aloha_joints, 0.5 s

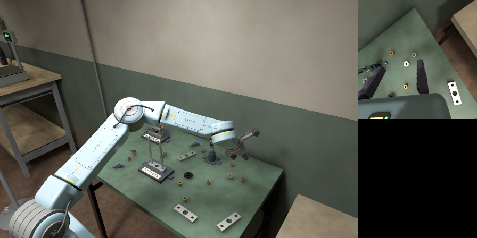R joints -9 63 -66 81 -75 -56 -40, 719 -281 173, 57 -21 -79, -38 -92 -2, 72. Torso joints 493. Base. Camera -26 -592 767, 67 58 -47, 63 -77 -5
[-0.154, 1.094, -1.153, 1.409, -1.312, -0.981, -0.695, 1.00, 0.493, 0.000, 0.000, 0.000]

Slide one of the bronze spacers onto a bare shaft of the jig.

[-0.159, 1.104, -1.163, 1.394, -1.337, -1.007, -0.668, 1.00, 0.492, 0.000, 0.000, 0.000]
